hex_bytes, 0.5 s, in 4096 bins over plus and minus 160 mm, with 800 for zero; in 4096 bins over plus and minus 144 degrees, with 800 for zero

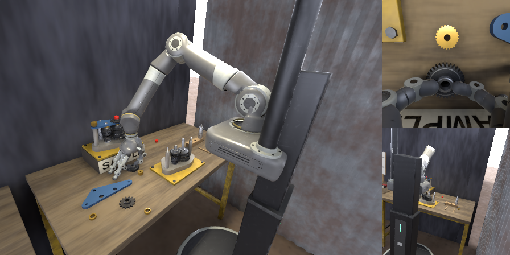R -269 575 790, -1 100 0, -66 0 -75, 20, tips 0 -24 157, 30 111 168, 0 19 159, -30 107 171. Base. Camera 589, 3 37 93, 100 -9 0

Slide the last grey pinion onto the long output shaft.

81D7D17477FF800812F7880080C7FB80079C8398008008008007F1807800800800
